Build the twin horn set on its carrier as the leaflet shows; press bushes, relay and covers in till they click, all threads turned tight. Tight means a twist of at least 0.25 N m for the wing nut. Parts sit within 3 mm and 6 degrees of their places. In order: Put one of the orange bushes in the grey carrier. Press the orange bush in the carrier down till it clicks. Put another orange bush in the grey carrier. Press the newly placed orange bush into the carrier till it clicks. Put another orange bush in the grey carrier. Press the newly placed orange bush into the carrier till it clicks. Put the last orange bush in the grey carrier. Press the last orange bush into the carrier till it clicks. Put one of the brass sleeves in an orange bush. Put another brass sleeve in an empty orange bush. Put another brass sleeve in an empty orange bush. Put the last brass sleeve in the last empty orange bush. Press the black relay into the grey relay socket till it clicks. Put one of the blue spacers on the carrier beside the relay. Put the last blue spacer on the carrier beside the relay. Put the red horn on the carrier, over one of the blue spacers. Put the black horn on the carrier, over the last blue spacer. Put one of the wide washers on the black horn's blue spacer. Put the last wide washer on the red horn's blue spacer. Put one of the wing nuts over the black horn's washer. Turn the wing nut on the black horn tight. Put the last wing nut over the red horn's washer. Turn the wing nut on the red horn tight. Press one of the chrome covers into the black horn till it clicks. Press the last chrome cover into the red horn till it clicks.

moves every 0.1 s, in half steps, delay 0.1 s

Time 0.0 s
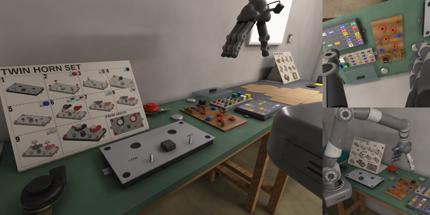C521 R587509426500600500404500471152t500408676i530590678m500590678r470590678e587407332

hold
B501500494
B503500479
R503500501 B506500461
B507500450
B508500447
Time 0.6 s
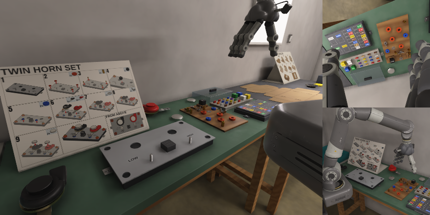C521 R598509427500600500402500478152t500408676i530590678m500590678r470590678e590407334

B507500454
B505500469
B502500487
R496498500
hold
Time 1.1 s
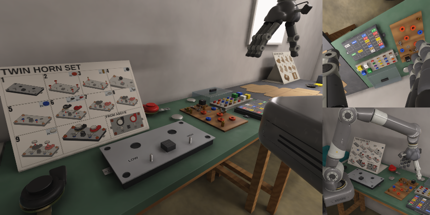C521 R615509428500600500400500490152t500408676i530590678m500590678r470590678e596407337

hold
hold
hold
Ri500501500r500501500
Ri500507497r500507497
Ri500517491r500517491
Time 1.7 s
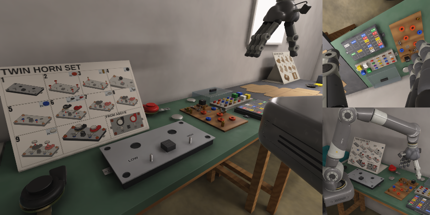C521 R614509428500600500401500490152t500408676i530592678m500590678r470592678e596407337

Ri500523487r500523487
Ri500522487r500522487
Ri500519487r500519487
Ri500512491r500512491
hold
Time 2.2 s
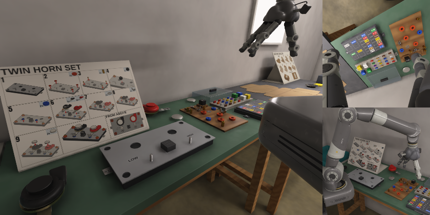C521 R614509428500600500401500490152t500407676i530621660m500590678r470621660e596407337

hold
R490510497500496500500t500505500m500495500
R479520496502492499500t500512500m500488500
R469530493503488501500t500511500m500489500
R463538489503484501500t500510499m500490499
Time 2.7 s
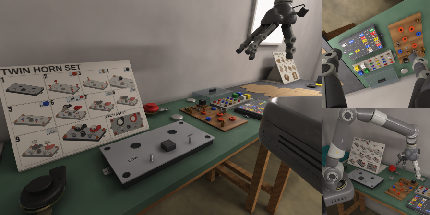C521 R611512427500600501401500486143t500415677i530625657m500581679r470625657e595407336

R457546489503480501500t500508499m500490499
R448550488503478501500t500507500m500489500
R445554487504476500500t500507500m500488500
R445556485504476500500t500507500m500488500
R445556485503478501500t500507500m500488500
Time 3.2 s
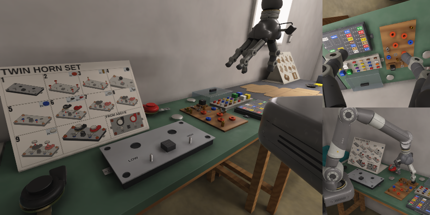C521 R598525424499600503406500466114t500427676i530625657m500565678r470625657e594407336

R445554487503478503500t500508500m500488500
R445556487503476503500t500508499m500488500
R447556485503476503500t500509500m500488496
R445554487503476503500t500509500m500488490
R445556487503476503500t500510500m500487483
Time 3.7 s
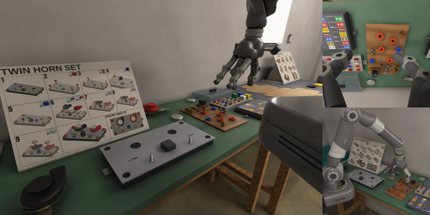C521 R583541420496600505416500446085t500438676i530625657m500545676r470625657e592408341

R445556487505476502500t500510500m500489487
R449556486503478503500t500510500m500490492
R457552489503478503500t500511493m500497497
R469548493503482503500t500512489m500496499
R478544494501490502500t500512485
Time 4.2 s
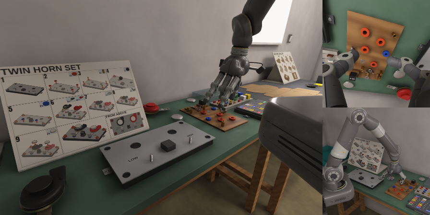C521 R569556417493600507430500429054t500453673i530625657m500531660r470625657e590412349

R485540495t500512487
R490540497t500510491
R495540498t500504501i500498502m500492497r500498502
R497534499t500494504i500501500m500500501r500501500
R500528500t500498500m500501501
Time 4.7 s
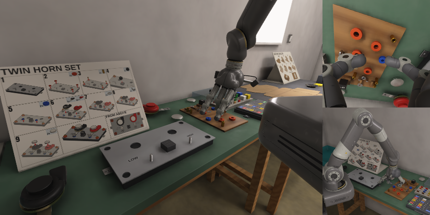C521 R566568416493600507432500427034t500468659i530624657m500525659r470624657e588417357

R500514500t500501497
R500504500t500503497m500502500
hold
Rt500503500
R502502499
R502516499
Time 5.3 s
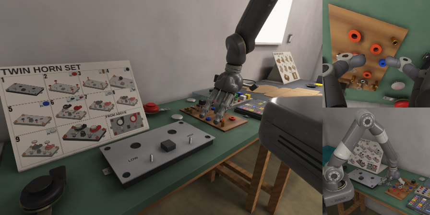C521 R566571416492599507432500427037t500468658i530624657m500529660r470624657e588419360

R499530498
R499536498
R499536498
R500526500
R501518502
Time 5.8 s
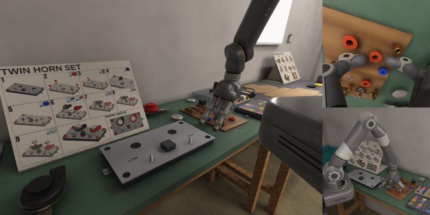C521 R566579416493599507432500427036t500469658i530624657m500529660r470624657e587423365

hold
hold
hold
hold
R500502500
hold
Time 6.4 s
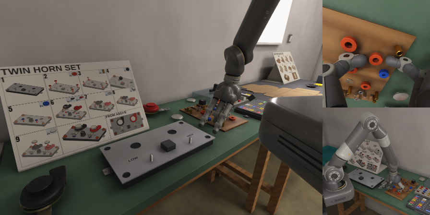C521 R566581416492599507432500427036t500469658i530624657m500529660r470624657e587425367

hold
hold
R500500500
R500502500
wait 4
R500502500
hold
hold
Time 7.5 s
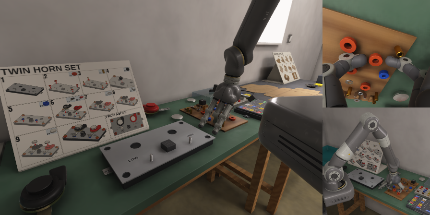C521 R566581416492599507432500427036t500469658i530624657m500528660r470624657e587425368

Rt500504500m500496500
Rm500495500
Rt500504500
Rt500503500m500495500
Rt500503500m500495500
Rt500503500
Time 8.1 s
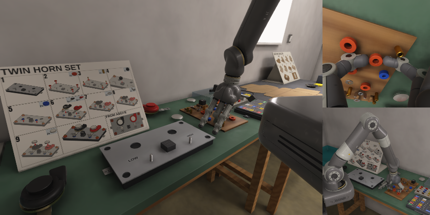C521 R566581416493599507432500427026t500473658i530624657m500523660r470624657e587425368

Rt500499499i500500499m500499499r500500499
Rt500500498i500497503m500497498r500497503
R500496500i500494505r500494505
R500466500t500503499i500495504m500496499r500495504
R494436496i500495504r500495504
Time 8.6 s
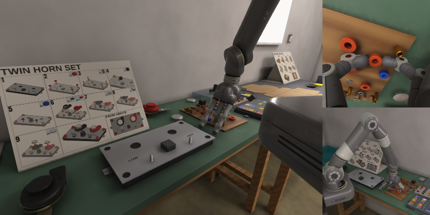C521 R566580416493599507432500427025t500473657i530619662m500521659r470619662e587425367

R460438475500502500500i500495504m500497500r500495504
R423458458500506500500t500502500m500498499e448468450
R399480448500510500500i500498501m500497499r500498501
R392492444500510500500m500496498
R395498443500510500500t500503499i500499500r500499500
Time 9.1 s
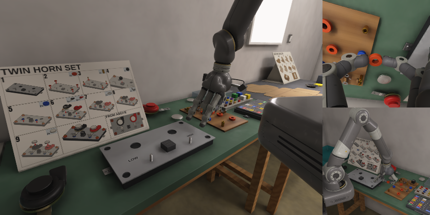C521 R548568407493599508428500431024t500474658i530613667m500521660r470613667e579416355

R393500443498510501500i500496503r500496503
R393502442498508501500i500494504r500494504
R395502443500508500500
R393500442500510500500
R393498442500510500500
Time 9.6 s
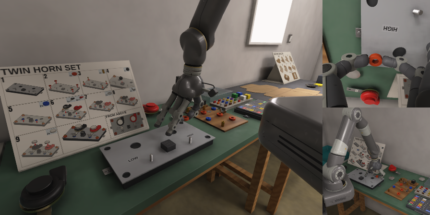C521 R519568391494599508422500438024t500474658i530608670m500521660r470608670e560416347

R393500443499510503500i500498501r500498501
R393500443499510503500e435512461
R395500443500508500500e434516458
R393500442500508500500
R395500443501510502500
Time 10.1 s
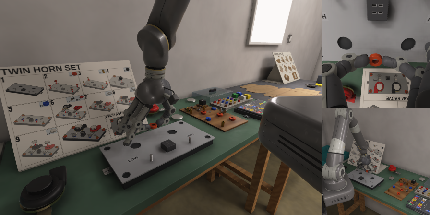C521 R489568375495599509416500446024t500474658i530606671m500521660r470605671e542419336

R396500445501510502500
R399502446500510500500
R409506450498510501500
R434518464
R462526481
